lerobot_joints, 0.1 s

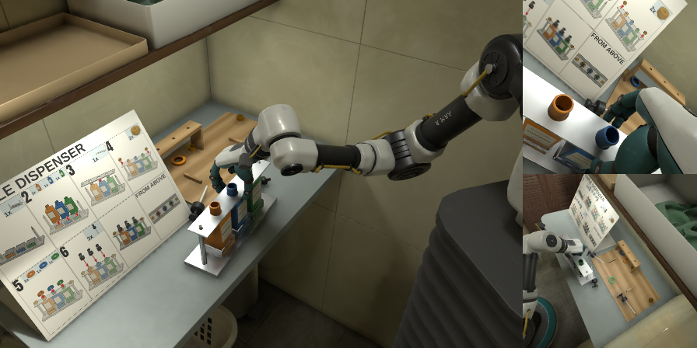R joints 4 30 111 4 -88 50, 435 -426 129, 0 1 -100, 73 -69 0, 49, tips 15 14 124, 24 78 125, 6 78 126, -10 43 56, -22 42 50. Torso joints 449. Base. Camera 579 337 808, -21 -75 -63, -96 27 0
{"j1.pos": 4.0, "j2.pos": 30.3, "j3.pos": 110.8, "j4.pos": 3.8, "j5.pos": -88.1, "j6.pos": 49.6, "grip.pos": 51, "thumb_x.pos": 14.8, "thumb_y.pos": 14.2, "thumb_z.pos": 124.3, "index_x.pos": 23.5, "index_y.pos": 78.3, "index_z.pos": 125.4, "middle_x.pos": 5.8, "middle_y.pos": 78.4, "middle_z.pos": 125.7, "ring_x.pos": -9.9, "ring_y.pos": 43.3, "ring_z.pos": 55.6, "little_x.pos": -21.8, "little_y.pos": 41.7, "little_z.pos": 50.5, "t1.pos": 449.4, "forward.pos": 0.0, "left.pos": 0.0, "turn_left.pos": 0.0}

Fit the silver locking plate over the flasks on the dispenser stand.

{"j1.pos": 4.0, "j2.pos": 30.4, "j3.pos": 110.8, "j4.pos": 3.9, "j5.pos": -88.1, "j6.pos": 49.6, "grip.pos": 64, "thumb_x.pos": 14.8, "thumb_y.pos": 8.5, "thumb_z.pos": 124.3, "index_x.pos": 23.6, "index_y.pos": 84.7, "index_z.pos": 125.5, "middle_x.pos": 5.8, "middle_y.pos": 85.4, "middle_z.pos": 125.7, "ring_x.pos": -9.9, "ring_y.pos": 40.8, "ring_z.pos": 58.6, "little_x.pos": -21.3, "little_y.pos": 40.2, "little_z.pos": 53.5, "t1.pos": 449.3, "forward.pos": 0.0, "left.pos": 0.1, "turn_left.pos": 0.0}
